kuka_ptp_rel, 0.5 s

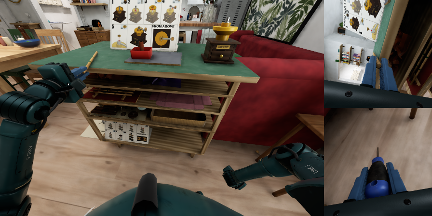R joints 48 44 -132 70 -159 55 -14, 310 -503 235, 23 -63 -74, -94 -34 -1, 33. L joints 26 32 -6 132 -160 60 -67, 534 236 854, 98 -18 0, 0 0 -100, 9. Torso joints 70. Base. Head -6 40. Camera 114 -9 1008, 76 -8 -64, -11 -99 0

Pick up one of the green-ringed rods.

R: GRIP(0.0)
L: PTP_REL {A1 4.31, A2 0.50, A3 -0.43, A4 -0.28, A5 1.70, A6 3.37, A7 0.46}
L: GRIP(0.0)
